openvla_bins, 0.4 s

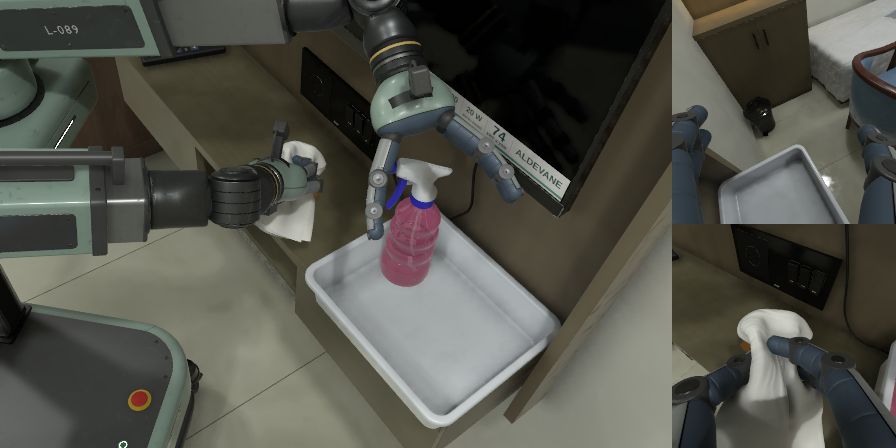R -57 -85 985, 26 -22 94, 95 21 -22, 6, tips 0 -22 143, 12 -6 143, -12 9 142. L 112 -18 675, 27 95 -15, -96 27 0, 126, tips 0 75 145, 12 -74 147, -12 -74 147. Camera 1561, 8 -65 -76

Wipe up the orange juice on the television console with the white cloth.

131 119 200 121 131 135 0 128 128 128 128 128 128 128 128 128 128 128 128 128 128 128 255 128 128 128 128 128 128 128 128 128
